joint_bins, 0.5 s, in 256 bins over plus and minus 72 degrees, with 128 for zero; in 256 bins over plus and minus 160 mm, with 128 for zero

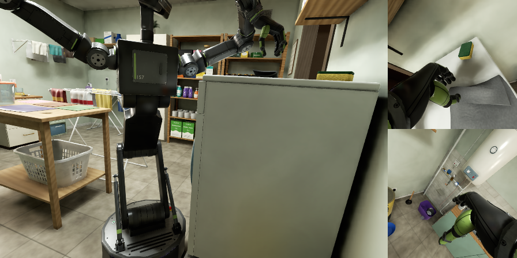R joints 157 60 -87 104 91 -115 55, 334 -329 1435, 23 -7 -97, 91 -33 24, 96, tips 15 -12 123, 21 106 124, 4 106 125, -13 107 122, -28 104 102. L joints 143 58 -113 103 77 -109 88, 450 392 1271, 4 6 -100, -54 -84 -8, 37, tips 15 -21 125, 21 -73 126, 4 -73 126, -13 -73 121, -28 -75 109. Torso joints 469. Camera 1027 -208 1135, -87 43 -24, 43 90 6

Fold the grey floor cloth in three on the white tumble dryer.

128 128 128 128 128 128 128 255 128 128 128 128 128 128 128 128 128 128 128 128 128 128 128 141 115 100 130 154 118 184 170 128 136 128 128 120 128 128 121 128 128 121 128 128 120 128 128
